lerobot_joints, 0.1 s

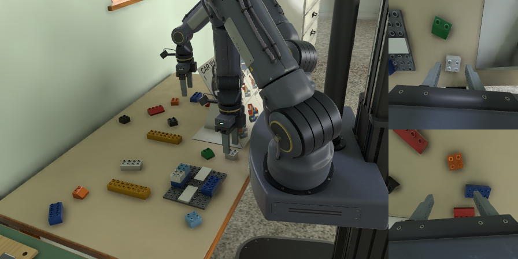R joints 36 36 8 88 -29 50 -9, 455 -455 76, 0 0 -100, -5 -100 0, 80. L joints -53 55 3 117 -31 28 64, 242 -86 45, 0 0 -100, -36 -93 0, 48. Torso joints 474. Base. Camera 141 847 639, 20 -85 -49, -98 -18 -7
{"right_j1.pos": 35.7, "right_j2.pos": 36.1, "right_j3.pos": 7.6, "right_j4.pos": 87.8, "right_j5.pos": -29.0, "right_j6.pos": 49.9, "right_j7.pos": -9.2, "right_grip.pos": 73, "left_j1.pos": -52.6, "left_j2.pos": 54.9, "left_j3.pos": 3.5, "left_j4.pos": 117.3, "left_j5.pos": -31.1, "left_j6.pos": 28.2, "left_j7.pos": 63.8, "left_grip.pos": 44, "t1.pos": 474.4, "forward.pos": 0.0, "left.pos": 0.0, "turn_left.pos": 0.0}

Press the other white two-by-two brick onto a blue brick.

{"right_j1.pos": 41.4, "right_j2.pos": 38.2, "right_j3.pos": 7.8, "right_j4.pos": 84.1, "right_j5.pos": -28.4, "right_j6.pos": 49.3, "right_j7.pos": -8.6, "right_grip.pos": 73, "left_j1.pos": -52.6, "left_j2.pos": 55.0, "left_j3.pos": 3.4, "left_j4.pos": 117.3, "left_j5.pos": -31.1, "left_j6.pos": 28.1, "left_j7.pos": 63.8, "left_grip.pos": 44, "t1.pos": 475.2, "forward.pos": 0.1, "left.pos": 0.1, "turn_left.pos": 0.0}
